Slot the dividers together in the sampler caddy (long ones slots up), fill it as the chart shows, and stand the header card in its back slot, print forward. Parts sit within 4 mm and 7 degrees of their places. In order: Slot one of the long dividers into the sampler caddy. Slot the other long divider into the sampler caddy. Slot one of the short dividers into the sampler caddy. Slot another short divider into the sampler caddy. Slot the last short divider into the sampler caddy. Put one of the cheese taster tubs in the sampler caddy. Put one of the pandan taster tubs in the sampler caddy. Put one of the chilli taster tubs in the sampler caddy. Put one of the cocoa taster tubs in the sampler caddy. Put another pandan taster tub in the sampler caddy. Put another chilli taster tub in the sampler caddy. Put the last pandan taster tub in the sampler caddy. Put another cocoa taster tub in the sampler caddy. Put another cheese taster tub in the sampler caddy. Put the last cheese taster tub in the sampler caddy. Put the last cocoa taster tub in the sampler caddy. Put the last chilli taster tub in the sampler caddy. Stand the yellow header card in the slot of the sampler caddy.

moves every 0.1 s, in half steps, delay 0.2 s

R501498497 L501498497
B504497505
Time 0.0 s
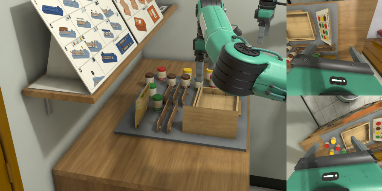C526 R626609601501600500452500412110e715567624 L551613517501600500452501412110e552569424

B513489517
B526478532
B536469544
B542465551
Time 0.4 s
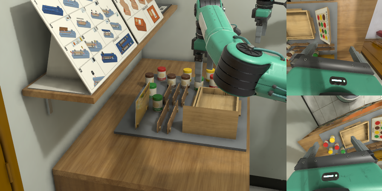C526 R621608601500600500455500411110e711567627 L548613515500600501455501411110e552569424

B543465552
B538469547
B528477536
B515488520
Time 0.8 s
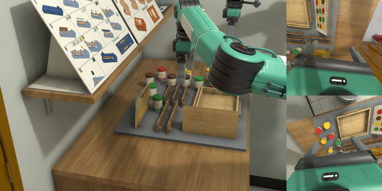C526 R592610612501600499468500405110e680567647 L533614516501600500468500405110e551570424

hold
hold
hold
hold
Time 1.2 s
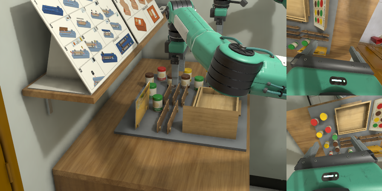C526 R582609612501600500473500404110e664567655 L528613514501600500473500404110e550569423

hold
hold
hold
hold
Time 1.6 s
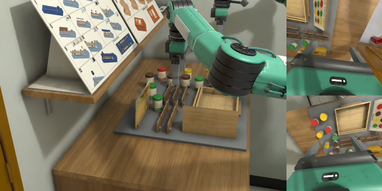C526 R582610612501600500473500404110e664567654 L528614514501600500473500404110e550570423

hold
hold
R489504487500506500460 L508492486
R476512471500512500460 L516486470
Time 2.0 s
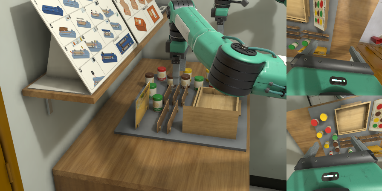C526 R583609612501600500473500404110e665567655 L528613514500600500473500404110e550569423

R458524452500522500460 L529482448
R446536437500532500460 L538484432
R436542430500540500460e415482469 L539492429500500500500
R433546427501544502475e410482462 L535502435
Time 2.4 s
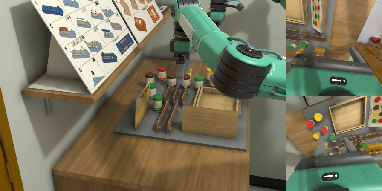C526 R576613606501600500462500408055e658565653 L532611507500600500473500404110e552569418

R432548430501546502500e409488458 L526512456
R435548431500546500500e410494456 L515518477
R435548431498548501500e410498449 L506514493
R433548432499550503500 L503506497
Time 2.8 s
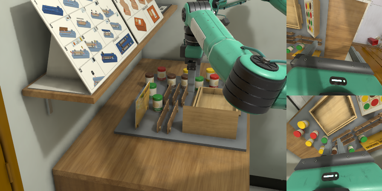C526 R562623591501600500435501424019e641562646 L538612496500600500473500404110e555570405

R434548429501550502500
R434546429501550502500
R434548429501552502500
R435550431499552503500e421516430
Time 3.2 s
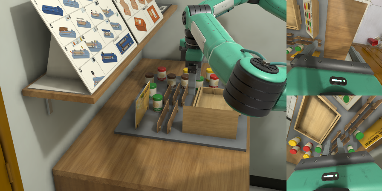C526 R548634577501600500413501451019e623562635 L539613495500600500473500404110e555571404

R435550431498550501500
R435548433498548501500
R435552433501546502500 L503498501
R436554435501544502500
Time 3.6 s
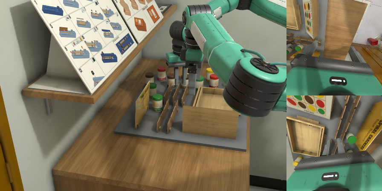C526 R534644562501600500401501486019e606565621 L539613495500600500473500404110e555571404

R440552440501540502500
R447550447501534502500
R464542462501524502500
R478534476499516503500
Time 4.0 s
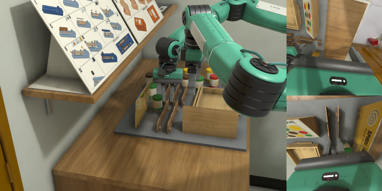C526 R520656549501600500401501517019e593573604 L538613495500600500473500404110e555571404

R491516493499508503500
hold
hold
R503498501500500500500
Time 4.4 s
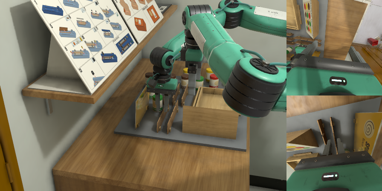C526 R516662544500600500404500527019e589578597 L538613495500600500473500404110e555571404

hold
hold
hold
hold
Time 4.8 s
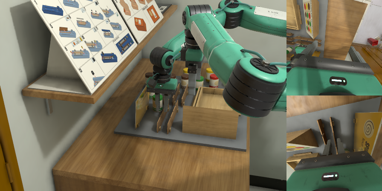C526 R516662544500600500404500527019e589578596 L538613495500600500473500404110e555571404

R505496502
L505496502
R503496503
hold
hold
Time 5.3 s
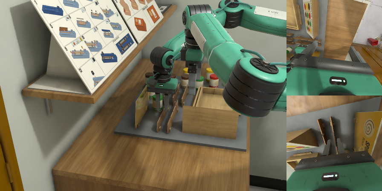C526 R516662545500600500404500527019e589578597 L539613495500600500473500404110e555571404

hold
R503508503
R505520507500502500500
R503534507
R501544504e495524491
R503546501
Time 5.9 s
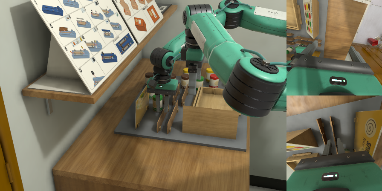C526 R516664545500600500404500527019e589579597 L539613495500600500473500404110e555571404

R502538499
R503526501
R503514501
R503504501
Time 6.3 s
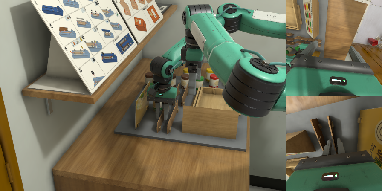C526 R516673546500600500404500528019e588584596 L539613495500600500473500404110e555571404

hold
R503498501500500500480
hold
hold
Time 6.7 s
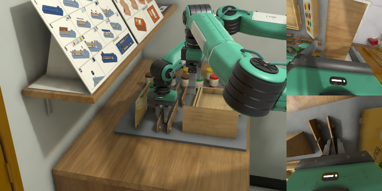C526 R516675546500600500404500528019e587585596 L539613495500600500473500404110e555571404

hold
R503494501
R503476501
R505454502
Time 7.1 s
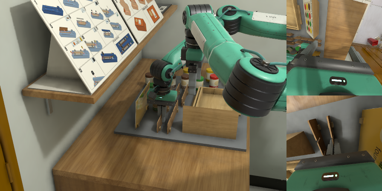C526 R516675546500600500404500528002e587585596 L539613495500600500473500404110e555571404

R518428508
R536416516
R561420530
R582440541
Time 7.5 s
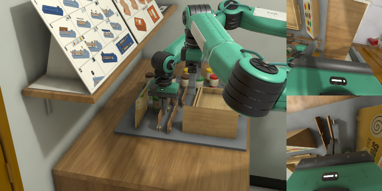C526 R518664547500600500404500528002e589580598 L539613495501600500473500404110e555571404

R594460549e557454575
R602476553e561462575
R604490552e562474572
R604500552
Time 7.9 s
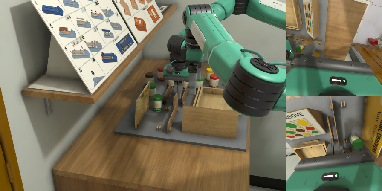C526 R535653555500600500404500528002e599568612 L539613495500600500473500404110e555571404

R604508552
R601514551500498500500
R593528547
R582540541
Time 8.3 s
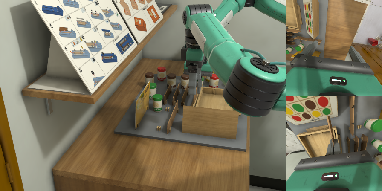C526 R556653566500600500404500528002e613563627 L539613495500600500473500404110e555571404

R553544527e525516525
R527538513
R510524503
hold
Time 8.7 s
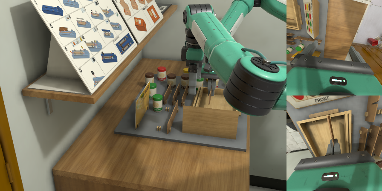C526 R570661573500600500404500527002e624566638 L539613495500600500473500404110e555571404

L504498499
hold
hold
hold
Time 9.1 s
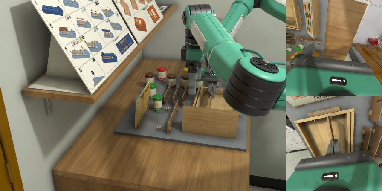C526 R570663573500600500404500527002e624567638 L539613495500600500473500404110e555571404

R499498498
hold
R501498497
hold
hold
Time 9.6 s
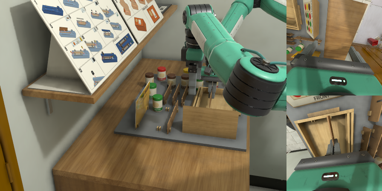C526 R570663573500600500404500527002e624567638 L539613495500600500473500404110e555571404

hold
R503502501496500501500
R506504504491502504500
R506508504491502504500
R503510503494500502500
R502508499
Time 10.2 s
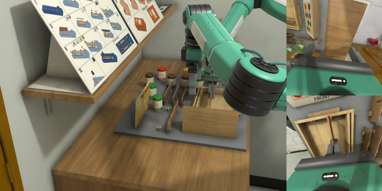C526 R570664573499600497404500527002e626568639 L539613495500600500473500404110e555571404

R502504499
R503502503
R504504505502500499500
R503508503506500498500
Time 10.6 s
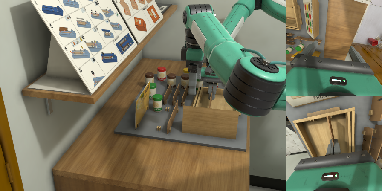C526 R571666574498600495404500527002e627570640 L539613495500600500473500404110e555571404

R502512499507500497500
R501520497506500498500
R501526497504500499500
R502528499
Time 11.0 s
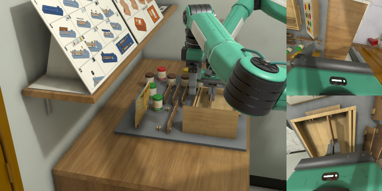C526 R571667574500600498404500527002e625570639 L539613495500600500473500404110e555571404

R502526499e489528498
R502520499e495530504
R502512499e497528503
R502508499e499518503
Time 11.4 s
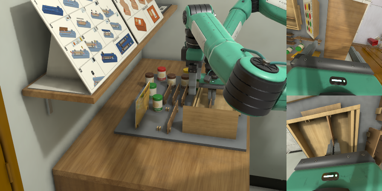C526 R571673574500600500404500527002e622573638 L539613495500600500473500404110e555571404

Re498510501
hold
hold
R502508499500500500516
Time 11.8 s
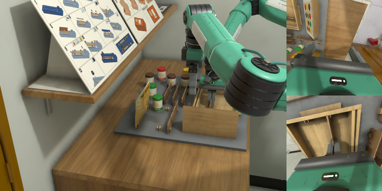C526 R571673574500600500404500527002e623576639 L539613495500600500473500404110e555571404

hold
hold
hold
R502486499
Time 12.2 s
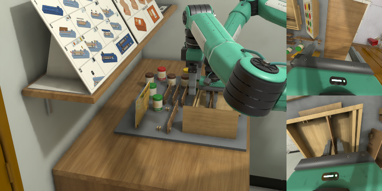C526 R571675574500600500404500527018e622576639 L539613495501600500473500404110e555571404

R502468499
R501446497
R499426496498500501500
R484424487496500501500
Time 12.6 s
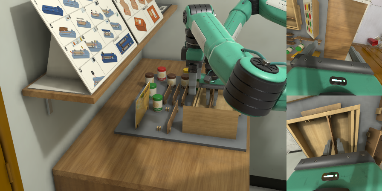C526 R571671574500600500404500527018e623575639 L539613495500600500473500404110e555571404

R461434470493500503500
R437456454488500502500
R420474443486500503500e445502459
R417488440486500503500
